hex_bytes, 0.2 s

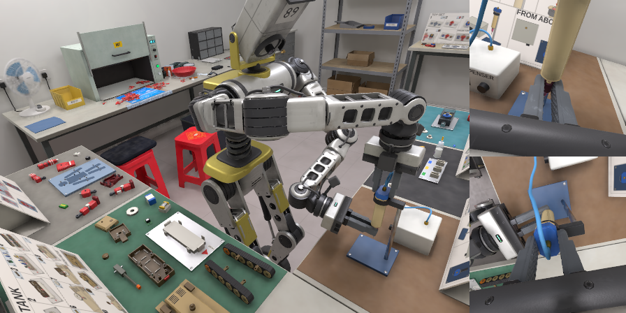R 326 447 556, 0 100 0, 75 0 -66, 27. L 321 577 559, 83 17 -53, -53 0 -85, 11. Base. Camera 669, -4 51 86, 100 8 0

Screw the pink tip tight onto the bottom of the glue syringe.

800800800800800800FFF800800800800800800C3C800800800
